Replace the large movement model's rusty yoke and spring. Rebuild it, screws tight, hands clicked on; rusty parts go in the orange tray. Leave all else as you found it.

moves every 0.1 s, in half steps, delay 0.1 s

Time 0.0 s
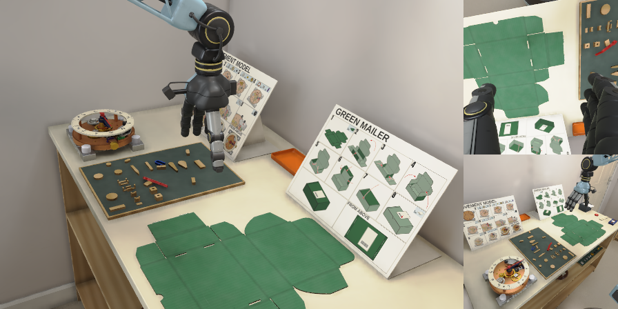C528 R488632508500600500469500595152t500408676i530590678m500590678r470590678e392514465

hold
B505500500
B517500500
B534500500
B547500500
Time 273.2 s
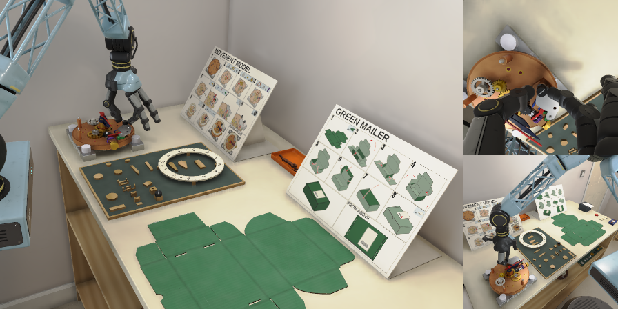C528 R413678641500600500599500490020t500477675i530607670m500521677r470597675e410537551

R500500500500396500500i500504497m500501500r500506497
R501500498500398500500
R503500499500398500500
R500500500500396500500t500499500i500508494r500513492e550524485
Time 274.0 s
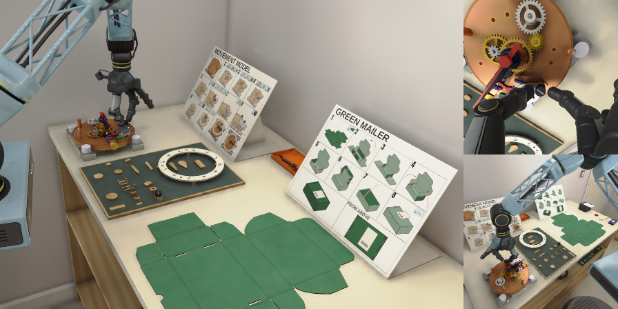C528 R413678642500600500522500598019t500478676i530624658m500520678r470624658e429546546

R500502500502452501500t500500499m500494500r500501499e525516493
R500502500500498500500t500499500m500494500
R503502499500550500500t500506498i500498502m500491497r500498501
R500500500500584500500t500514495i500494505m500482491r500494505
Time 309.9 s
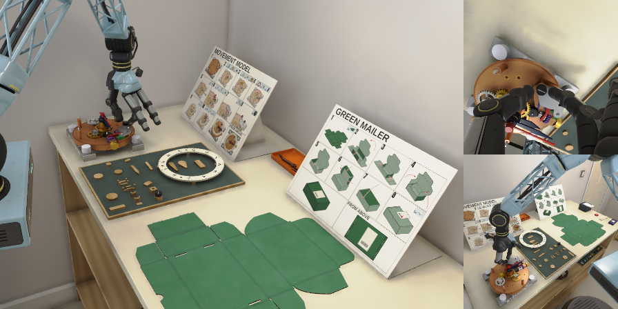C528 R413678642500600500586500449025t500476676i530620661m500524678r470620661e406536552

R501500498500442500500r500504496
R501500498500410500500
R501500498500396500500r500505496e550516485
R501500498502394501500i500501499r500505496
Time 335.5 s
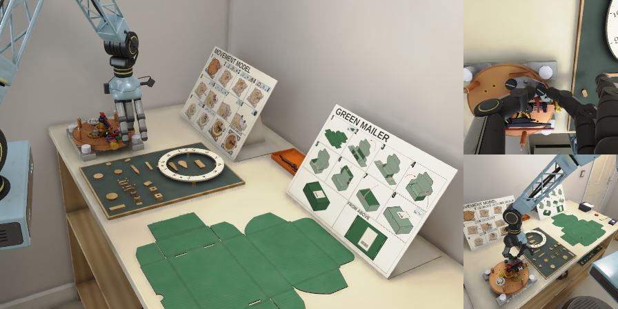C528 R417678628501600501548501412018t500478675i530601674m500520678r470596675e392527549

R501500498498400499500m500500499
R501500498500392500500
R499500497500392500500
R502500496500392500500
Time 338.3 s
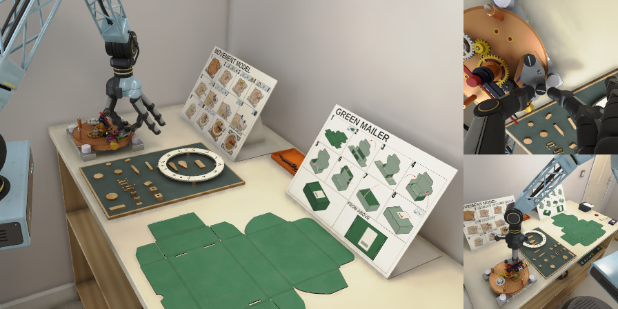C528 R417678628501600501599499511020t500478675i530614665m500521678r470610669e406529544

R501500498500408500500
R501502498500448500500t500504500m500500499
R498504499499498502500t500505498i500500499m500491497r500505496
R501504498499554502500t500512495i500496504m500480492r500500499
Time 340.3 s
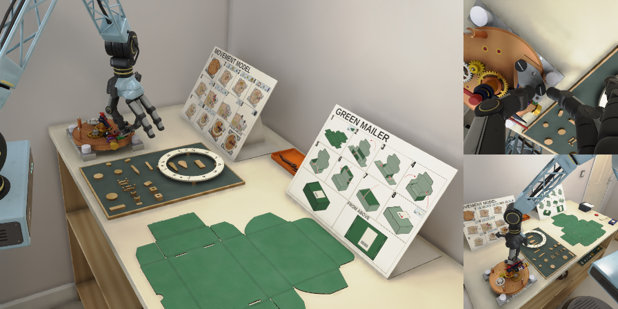C528 R417678627501600501598499481020t500478675i530611667m500521678r470610668e403528545

R501500498500392500500t500498501m500496501
R500500500500394500500t500498501i500511491m500496500
R500500500500424500500m500494500
R498502499t500502499i500501499m500495498r500501499
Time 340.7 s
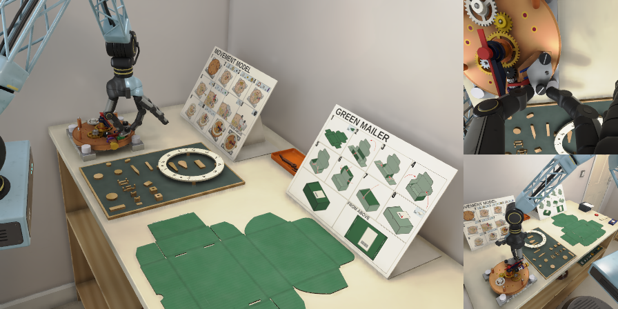C528 R417678627501600501588499548020t500476676i530624658m500519679r470624657e411530542

R498504499499522502500t500508497i500496504m500487494r500496504
R498502499499570502500t500515495i500493506m500478490r500493506e476496509
R496500498499600502500t500516494i500493506m500474488r500492506
R496500498500610500500i500492506r500492506
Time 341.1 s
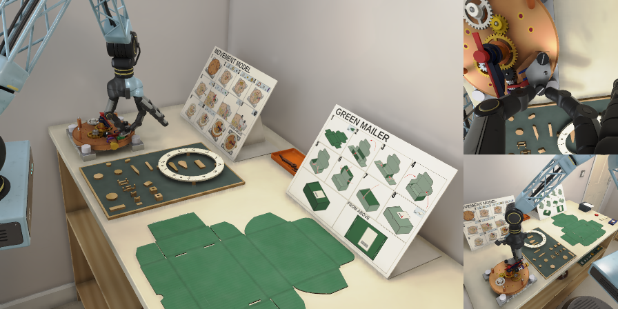C528 R417679627500600501599500514013t500480674i530619662m500517677r470618662e408530543

R497500501500612500500t500514494i500492506m500474488r500492506
R497500501500612500500i500492506r500492505
R499500502500610500500i500492505r500492505e456494516
R499498502500610500500i500492505r500492505
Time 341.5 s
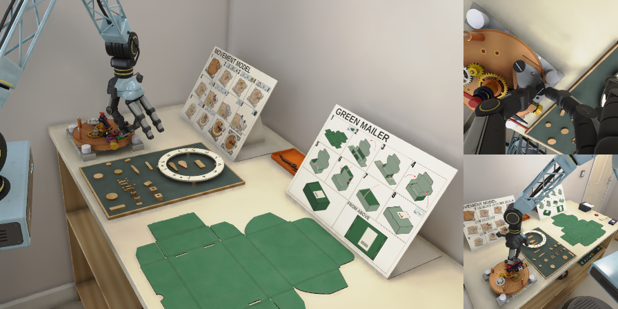C528 R417679627500600500581500442013t500480674i530610669m500516677r470608669e398528547

R501498503500606500500t500512496i500495503m500479491r500494503
R501498503501572498500t500505498i500502499m500492497r500500501
R501496503501532498500t500499500i500505497m500501500r500504497
Rr500505497
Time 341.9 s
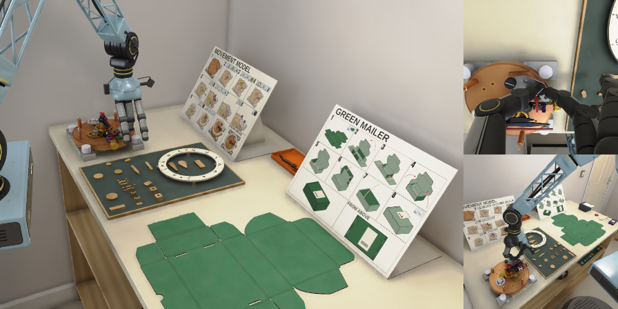C528 R416678628500600501543500410014t500480675i530608670m500518678r470606671e392528549

Rt500499500
Rt500499500m500500499
Rt500498500
hold
R500500500500482500500t500499500
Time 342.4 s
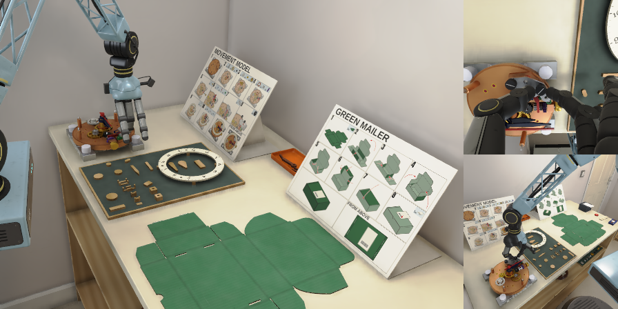C528 R417678628501600501543500410018t500478675i530610668m500519677r470609669e391528549

R501500498500442500500t500501500
R501500498500408500500
R499500497500394500500
R499500497500392500500i500501499m500501500r500502499e552506481
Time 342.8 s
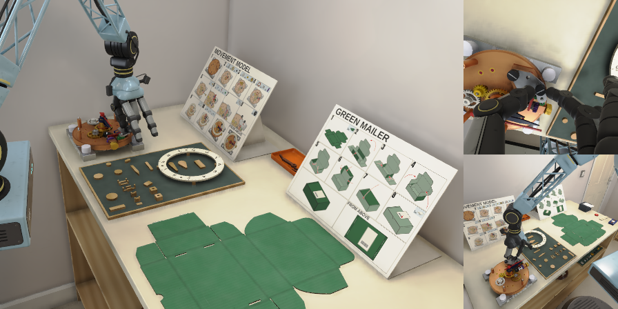C528 R417678628501600501583500444017t500479675i530610668m500519677r470609669e398528547

R499500497500392500500
R501500498500392500500t500498501i500514489m500503501r500516488
R500500500500392500500t500501501i500514489
R500500500500394500500t500502501
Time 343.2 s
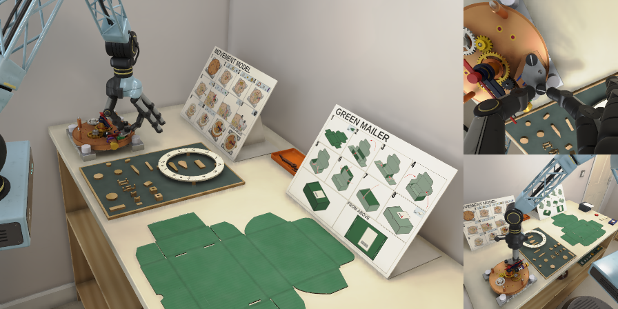C528 R417678628501600501599499517020t500478675i530620661m500521678r470620661e407530543

R501500498500420500500t500503501
R501502498500460500500t500504500
R498502499500516500500t500499500e501502503
R501504498499568502500t500504498i500498501m500493498r500498502
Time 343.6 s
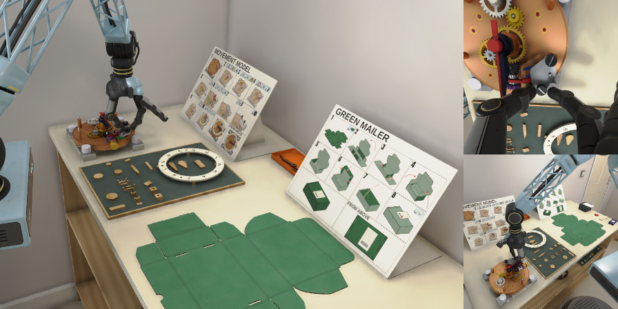C528 R417678627501600501588499547018t500481676i530624657m500522678r470625657e412531542

R500502500499598502500t500510496i500494505m500483494r500494505
R499500502500608500500t500516493i500493506m500475489r500493506
R499498502500608500500t500517493i500492506m500476490r500493506
R501498503500610500500t500517493i500492506m500476490r500492506
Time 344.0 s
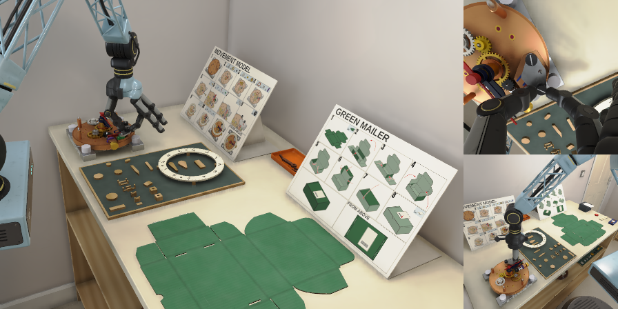C528 R417679627500600500595500468013t500482675i530616664m500518677r470618663e403529545

R501498503500608500500i500492506r500492506
R503498503501608498500i500492505r500492506e454494515
R503498503501606498500t500514495i500494504m500480492r500494504
R504496502501574498500t500506498i500500499m500491497r500499500
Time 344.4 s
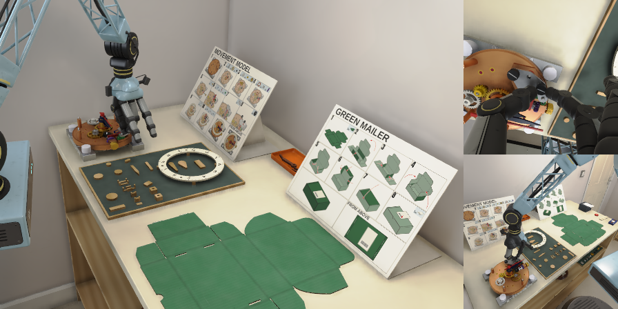C528 R416679628500600501555501417013t500482675i530608669m500518677r470610669e394528548

Rt500499500i500505497m500500499r500504497
R504496500500474500500m500501500
R504498500500426500500i500504498
R503498499500396500500t500499500
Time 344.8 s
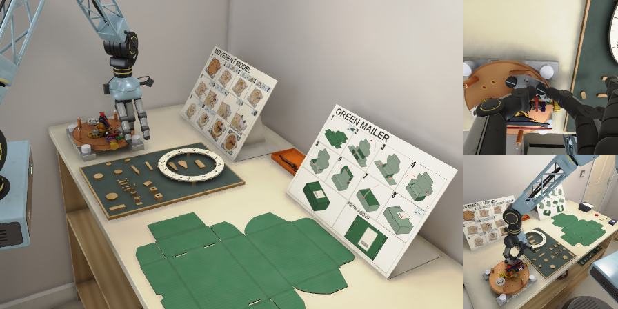C528 R417678628500600501562500421016t500480675i530613666m500519677r470614666e394528548

R499500497501390498500m500501500
R500500496500392500500t500499499e550506480
R501500498500392500500
R503500499500392500500t500499500i500511491m500499501r500510491
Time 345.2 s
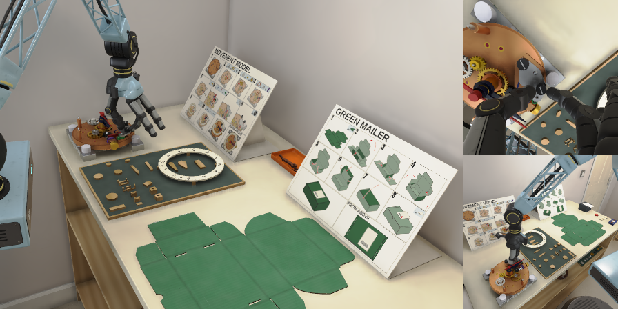C528 R417678627500600501599500486018t500479675i530614666m500520677r470614666e404529544

R500500500500392500500t500498501m500497501
R499500497500400500500t500498501r500509492
R501502498500436500500t500501500m500497499r500504497e535510489
R498502499500480500500t500508497i500496503m500487494r500497503
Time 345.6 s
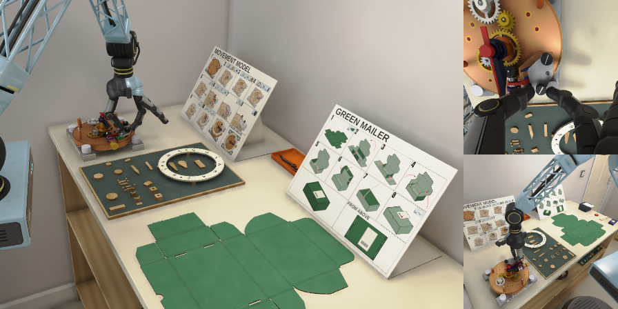C528 R417678627501600501587499550018t500477676i530624657m500519678r470624657e412531542

R497502501500538500500t500515494i500493506m500477489r500493506
R497502501499582502500t500517493i500493506m500474488r500493506
R496500498499606502500t500515494i500492506m500475489r500492506
R497500501500610500500i500492506r500492506
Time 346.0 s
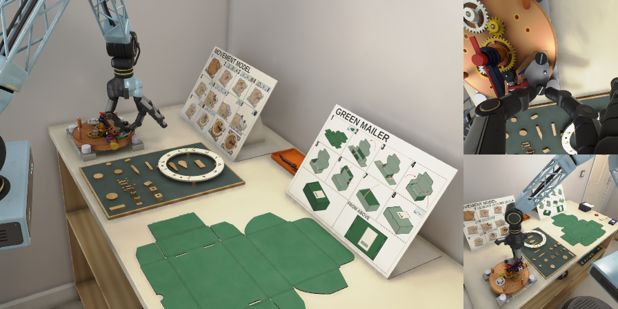C528 R417679627500600500600500508012t500482674i530617664m500517677r470617663e407530544

R499500502500610500500i500492506r500492506
R499500502502610501500i500492505r500492505e456492516
R499500502502610501500i500492505r500492505
R501500503501610498500i500493504r500492505
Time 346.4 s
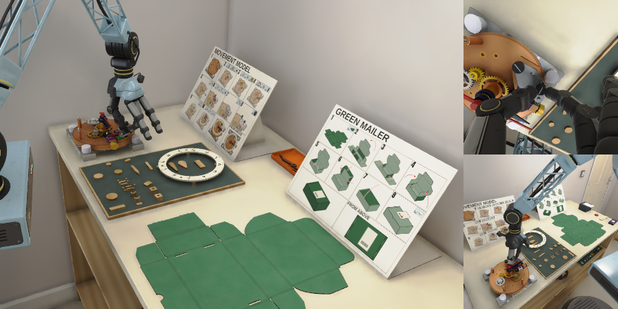C528 R417679627499600501578501437012t500481674i530607670m500516677r470607670e398528547

R501498503498596499500t500509497i500497502m500484494r500496502
R501498503500558500500t500502499i500502499m500496499r500502499
R502498501500510500500t500499500i500504497m500501500r500505497
R502498501501454498500e522502490
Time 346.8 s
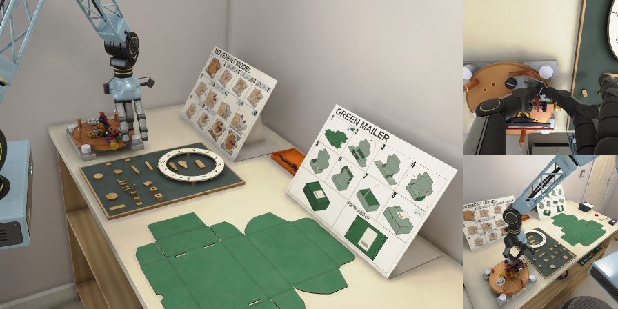C528 R416678628500600501545501411014t500481674i530606671m500518677r470606671e392527549

R502498501501414498500t500499500
R503500499500394500500t500499500m500500499
R501500498500392500500t500499500i500501500
R499500497500392500500t500499500
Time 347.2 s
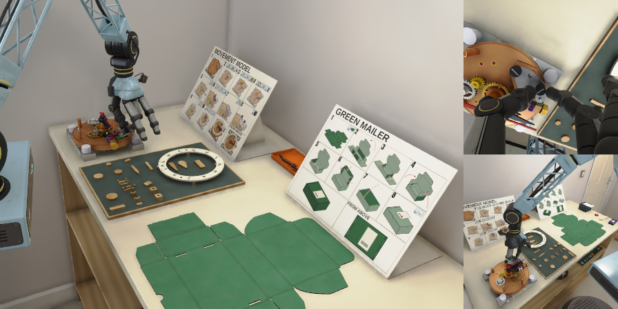C528 R417678628500600501590500457016t500479674i530608669m500519677r470608669e400528546

R499500497500392500500t500497501i500506497m500503501r500507495
R501500498500392500500t500501501i500516488r500516487e552510481
R500500500500392500500t500502501
R503500499500412500500t500503501
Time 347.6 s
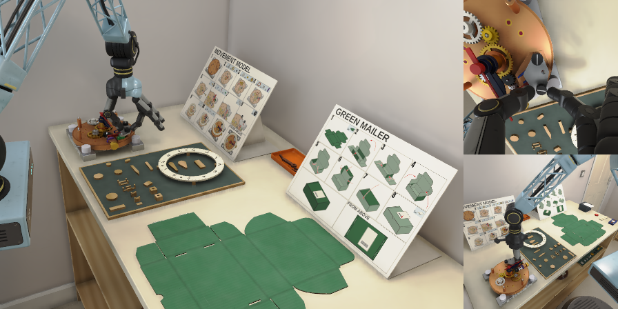C528 R417678628500600501595499532019t500479675i530621661m500522678r470620660e409530542

R501502498500452500500t500504500
R498504499500504500500t500504500
R501504498500558500500t500505498i500499500m500492497r500499501
R500502500500594500500t500510495i500496504m500482493r500497503e463490514
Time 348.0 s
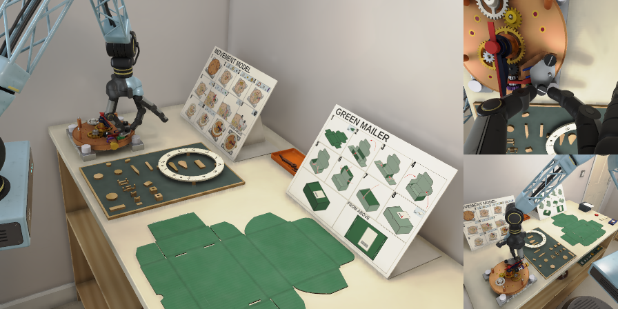C528 R417679627500600501593499537016t500482676i530624658m500521678r470624657e410530543

R500500500500608500500t500516493i500492506m500473489r500494505
R501500503500610500500i500492506m500476490r500492506
R501498503502610501500t500516493i500492506r500492506
R501500503502608501500i500492506r500492506
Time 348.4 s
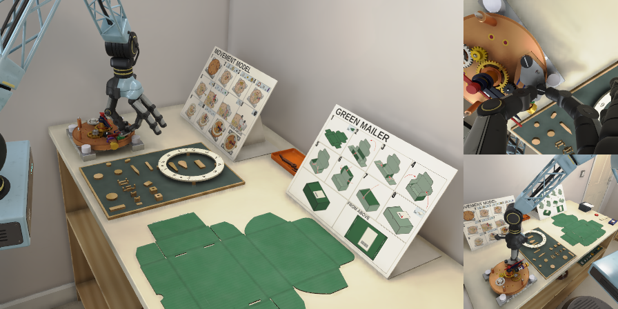C528 R417679627500600501593500462012t500482675i530615664m500518677r470617663e401528546

R502500501500608500500i500492505r500492505
R504500502500608500500i500493505r500493505e456498516
R504498502500582500500t500508497i500499500m500490496r500499501
R504496500501542498500t500499500i500505497m500499500r500505497
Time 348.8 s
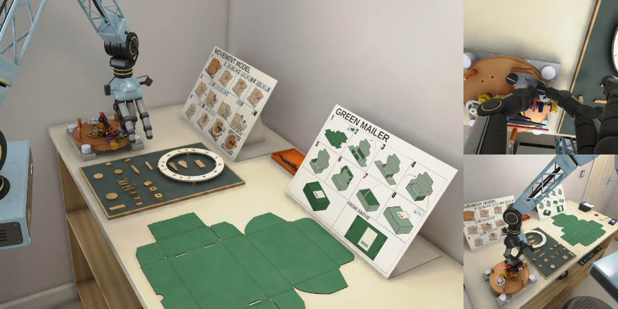C528 R416679628500600501546501411012t500482675i530608669m500518677r470609668e393528548

Rm500501500
Rt500499500
Rm500501500
Rt500499500m500502500
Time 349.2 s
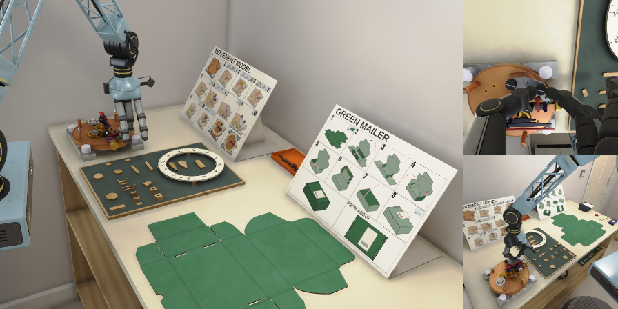C528 R417678628501600501542501409016t500480675i530613666m500519677r470614665e391527549

R500500500
R500500500500490500500m500501500
R500500500500454500500m500499500
R499500497498416499500t500499500
R499500497498394499500
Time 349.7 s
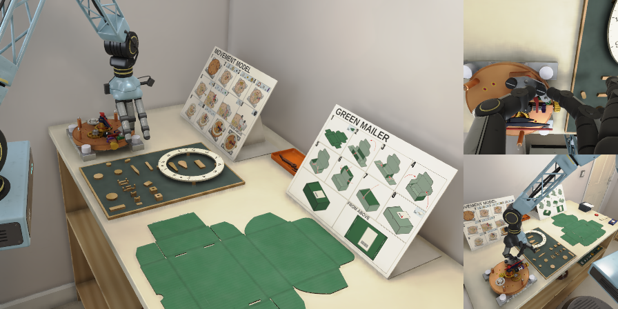C528 R417678628501600501559501419017t500479675i530613666m500520677r470614665e395528548

R499500497500392500500
R501500498500392500500e555506480
R501500498500392500500t500501500
R501500498500392500500t500502500i500511491m500499501r500510492
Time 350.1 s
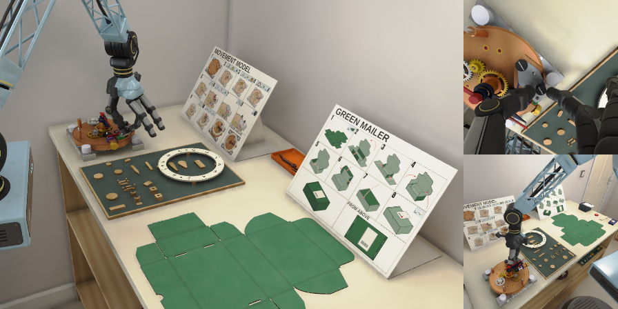C528 R417678628501600501599499483018t500479675i530613666m500519677r470614665e404529544

R501500498500394500500t500504500m500498501
R501500498500408500500i500510492m500502501
R500502500500448500500t500504500
R500504500499498502500t500504498i500500501m500492497r500500501
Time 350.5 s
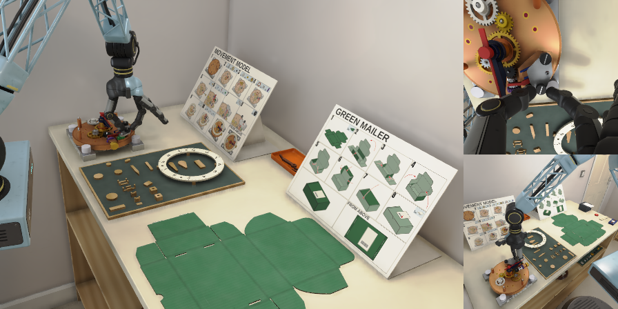C528 R417678627501600501587499549016t500481676i530624657m500520678r470624657e412531542

R500504500499554502500i500496504r500496503
R500502500500592500500t500503499r500495505e465492515
R498500499500608500500i500496503m500493498r500493506
R500500500500610500500r500495504
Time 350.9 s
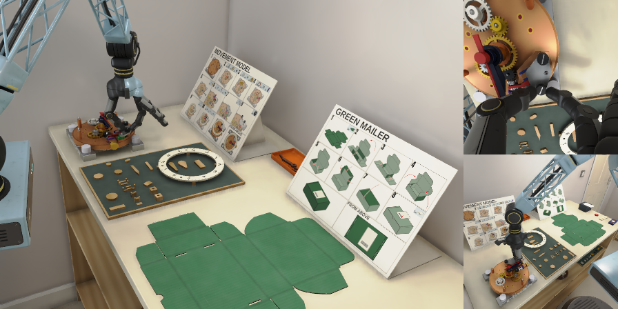C528 R417678628500600501599499511014t500481675i530621660m500519677r470621660e406529544

R500500500500608500500i500498501r500498502
R499500502500608500500i500496503m500495499r500498501
R502502501500608500500
R502502501500608500500r500499500
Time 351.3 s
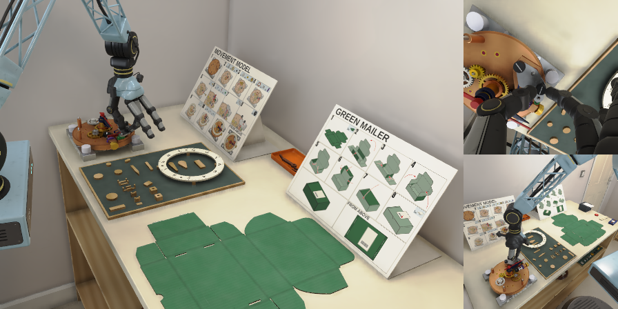C528 R417678628500600501579501439014t500481675i530617663m500518678r470617664e396528547

R502500501500584500500t500502499i500499500m500497499r500502499
R502498501500544500500t500501500i500502498m500501500r500502499
R503498499501490498500t500499500e509500495
R501500498501438498500m500501500
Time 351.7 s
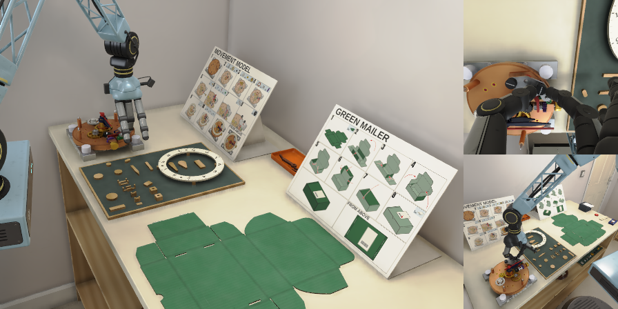C528 R417678628500600501543501410015t500481676i530616663m500519678r470618663e392527549

R501500498499404497500t500498500m500501500
R499500497498392499500m500502500
R498500499500392500500t500497500
R501500498500392500500i500501500
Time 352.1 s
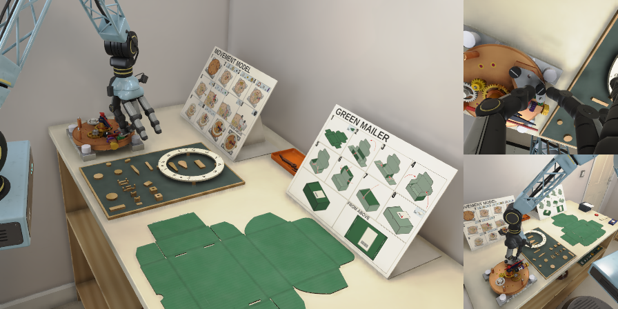C528 R417678628501600501589500454018t500479676i530618662m500520678r470618663e400528546

R501500498500392500500t500501500i500507495m500499500r500507494
R499500497500392500500t500505500m500495500e554512482
R501500498500394500500
R503500499500424500500t500505500m500501500
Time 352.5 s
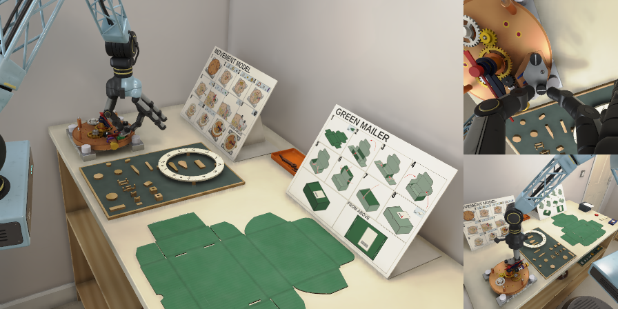C528 R417678627501600501596499528017t500480676i530624658m500520678r470623659e410530542

R500502500500464500500t500501499m500497499
R498504499499522502500t500508497i500498502m500487495r500498502
R501504498499572502500t500514494i500494505m500476490r500494505
R500502500500602500500t500517492i500491508m500472487r500492506
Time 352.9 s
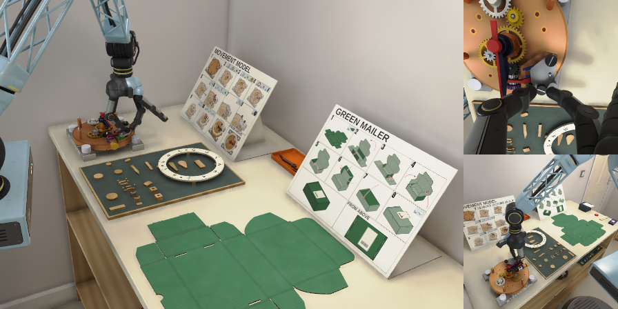C528 R417678627500600501592500540013t500482675i530624658m500518678r470624658e410530543

R498502499500610500500t500516493i500491507m500474488r500492506e453490517
R500502500500610500500t500515494i500492506m500477490r500492506
R500500500500610500500t500511496i500492506m500482493r500492505
R499500502500610500500t500507497i500493504m500489496r500492505
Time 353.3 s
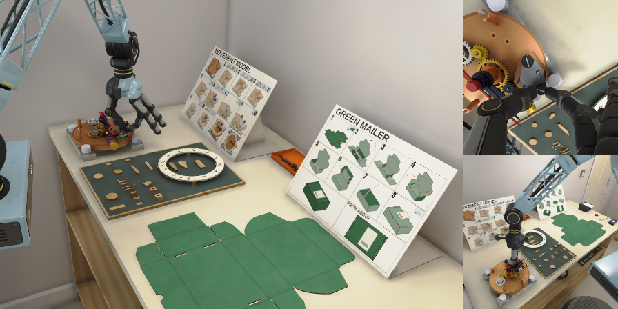C528 R417678628500600501594500467011t500482675i530614666m500517677r470614666e400528546

R502502501500610500500t500503499i500498501m500495499
R502500501500604500500i500503498m500495499r500499500e460498515
R502500501500570500500t500502500i500504498m500498500r500502499
R502500501500526500500t500501500i500501500m500499500
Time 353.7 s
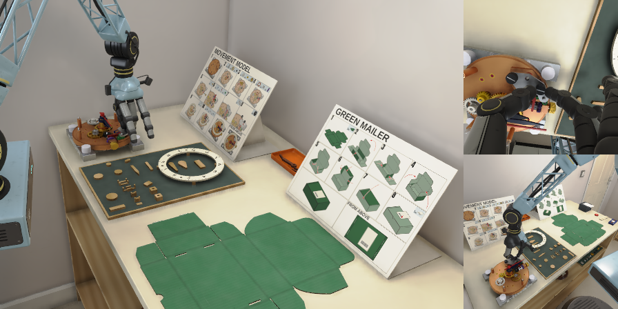C528 R417678628500600501547501412013t500481675i530612667m500518678r470607669e392528549

R500500500501468498500t500500499m500500499
R501500498501422498500t500500499m500501499
R501500498500396500500t500499499
R501500498500390500500t500497500m500502500
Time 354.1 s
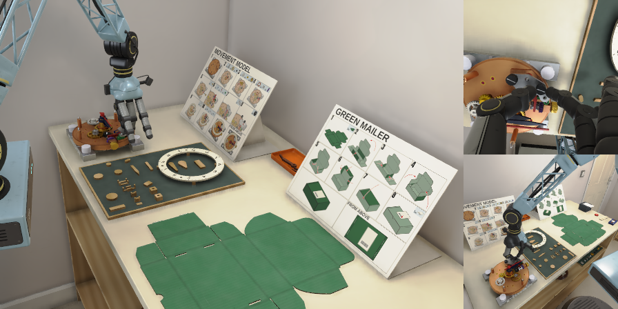C528 R417678628501600501570500429016t500480675i530611668m500519677r470610668e397528547

R501500498498392499500t500497500
R499500497500392500500t500497500m500502500
R501500498500392500500t500501501i500513489m500498501r500515489e552510481
R501500498500392500500t500503501m500496501
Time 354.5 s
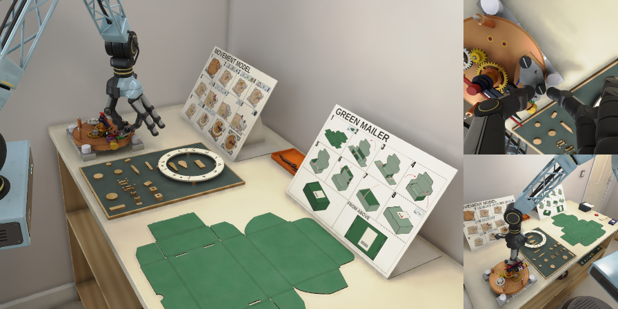C528 R417678627500600501600500498020t500477675i530611668m500521677r470610668e406529544

R500500500500402500500i500512490
R500502500500440500500t500505500m500499500
R500502500500486500500t500501500m500497499r500501499
R501502498500544500500t500506498i500501498m500488496r500499501
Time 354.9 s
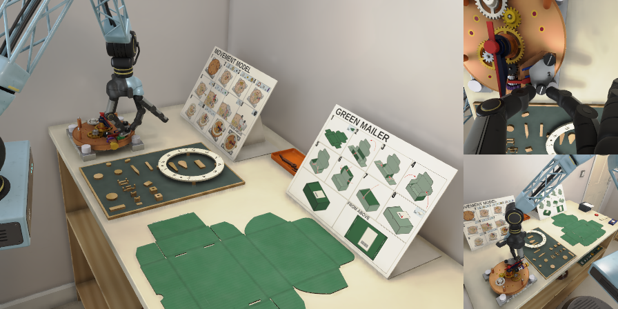C528 R417678628501600501586499551017t500480676i530622659m500520679r470624657e412531542

R501502498500586500500t500512495i500497503m500478491r500495504
R498502499499606502500t500518492i500493506m500471487r500493506e459490515
R498500499500608500500i500492506m500473487r500493506
R500500500502610501500i500491506m500472487r500492506
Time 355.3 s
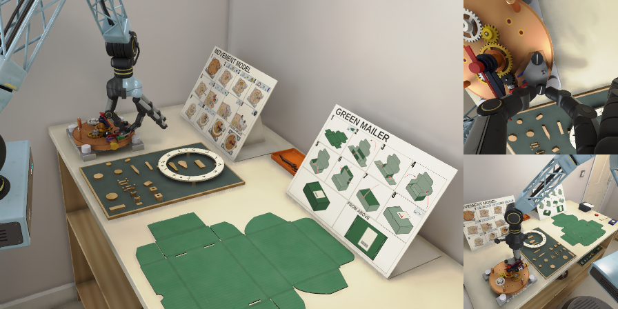C528 R417678627500600500600500496012t500482675i530618663m500517678r470619661e404529545

R499500502500610500500i500493505r500492506
R499500502500608500500i500492505r500492506
R501500503500608500500i500492505r500492505e458498516
R501500503500592500500t500511496i500496502m500483493r500496502
